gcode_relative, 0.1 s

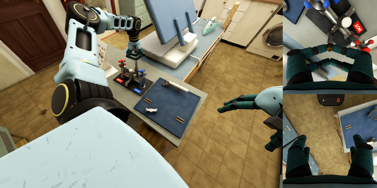R 412 -18 332, 0 0 -100, 0 100 0, 112, tips 19 -66 131, 19 66 131, -19 66 131, -19 -66 131. L 444 607 167, 2 -1 -100, -88 48 -3, 6, tips 19 11 110, 19 -11 110, -19 -5 107, -19 5 107. Base. Head 54 53. Camera 98 63 633, 35 48 -81, 81 -59 0

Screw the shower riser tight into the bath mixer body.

T2 G91 G1 X1.7 Y-3.9 Z1.0 A-0.2 B0.3 C-11.8 S0.0
